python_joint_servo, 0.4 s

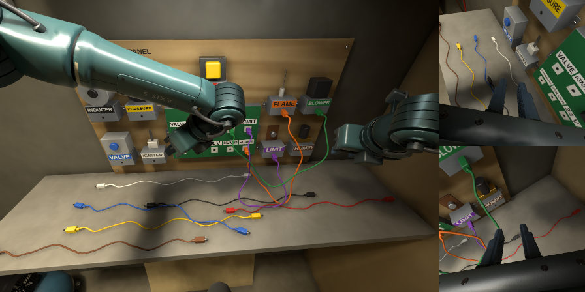R joints 113 73 -102 131 -120 80 -103, 468 -311 213, 66 -16 -74, -27 -96 -3, 29. L joints 123 8 -118 98 -90 100 -42, 480 115 216, 38 61 -69, 85 -53 0, 20. Torso joints 385. Base. Head 0 35. Camera 117 0 480, 81 0 -58, 0 -100 0
right.servo_j([1.966, 1.267, -1.788, 2.282, -2.090, 1.390, -1.797])
right.gripper.move(0.029)
left.servo_j([2.143, 0.136, -2.054, 1.713, -1.568, 1.752, -0.741])
left.gripper.move(0.020)
torso.move(0.385)
base.move(0.000, 0.000, 0.000)
head.move(0.000, 0.618)

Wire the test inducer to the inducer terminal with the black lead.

right.servo_j([1.817, 1.150, -1.859, 2.310, -2.302, 1.543, -1.342])
right.gripper.move(0.034)
left.servo_j([2.066, 0.205, -2.140, 1.725, -1.513, 1.788, -0.526])
torso.move(0.384)
